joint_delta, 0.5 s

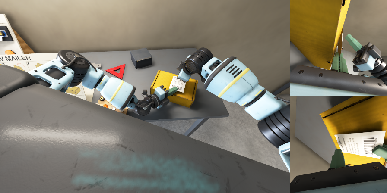R joints 81 10 -76 72 48 -66 -24, 616 10 111, 46 22 -86, -89 14 -44, 0. L joints 84 26 -123 98 -50 -56 44, 519 13 89, 81 -58 -8, 10 0 100, 0. Torso joints 493. Base. Head 21 56. Camera 113 25 584, 52 20 -83, 35 -94 0

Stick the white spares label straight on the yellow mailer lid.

R483485495454490535482500 L499501500498495504503515 B500500500
